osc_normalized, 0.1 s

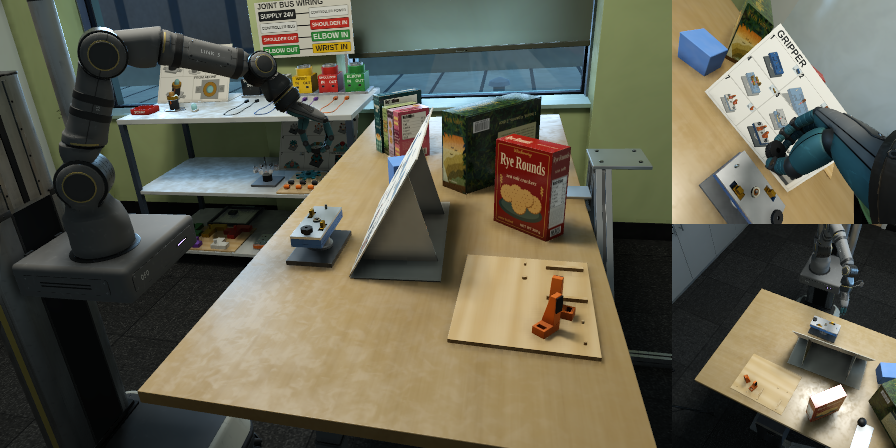R 488 265 232, -1 1 -100, 99 17 -1, 19, tips 13 22 105, 19 54 105, 5 53 105. Base. Camera 866 -893 586, -26 87 -41, 96 25 -9

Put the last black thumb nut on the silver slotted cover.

[0.000, 0.000, 0.000, 0.000, 0.000, 0.000, 0.89, 0.000, 0.000, 0.000, 0.000, 0.000, 0.000, 0.000, 0.000, 0.000, 0.001, 0.028, -0.016]
